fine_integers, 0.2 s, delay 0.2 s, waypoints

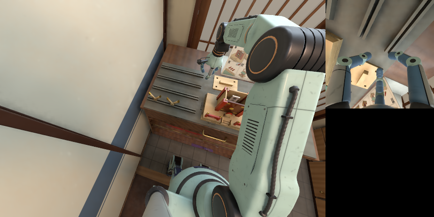R 590 112 71, 0 0 -100, 100 3 0, 46, tips 0 -31 147, 27 16 147, -27 15 147. Base. Camera 30 228 641, 40 12 -91, 30 -95 0
58963,11238,7081,21832,22521,1,4553,0,-3054,14655,2676,1569,14672,-2667,1527,14667,0,0,0

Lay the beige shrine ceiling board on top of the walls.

58931,11161,7103,21855,22559,-235,4607,0,-3151,14649,2725,1564,14642,-2714,1531,14617,355,-6369,0
